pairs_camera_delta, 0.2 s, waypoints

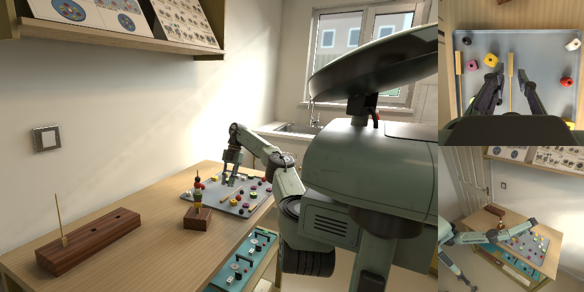R 39 168 1217, -21 98 -7, -85 -15 50, 27. Base. Camera 574, 1 -96 -27

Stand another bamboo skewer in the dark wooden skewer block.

position x=+3 y=+0 z=+2 rotation rx=+0.1 ry=+0.3 rz=-0.4 | base forward=+0 left=+0 turn_left=+0.0
